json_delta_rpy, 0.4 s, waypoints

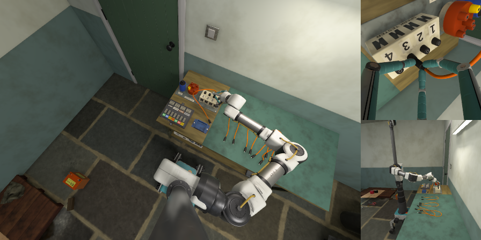R 681 55 126, 46 47 -75, 61 44 66, 14, tips 0 -19 200, 11 5 196, -6 7 196. Base. Camera 39 20 1069, 32 18 -93, 47 -88 0

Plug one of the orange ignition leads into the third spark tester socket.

{"arm": {"position": {"x": 1.7, "y": 1.5, "z": -3.4}, "rotation": {"roll": -1.1, "pitch": 0.5, "yaw": -0.2}, "grip": 0.06, "thumb": {"thumb_x": 0.0, "thumb_y": -0.5, "thumb_z": -0.1}, "index": {"index_x": -19.1, "index_y": -7.9, "index_z": -6.9}, "middle": {"middle_x": 14.8, "middle_y": -9.3, "middle_z": -6.2}}, "base": {"forward": 0.1, "left": 0.5, "turn_left": 0.0}}
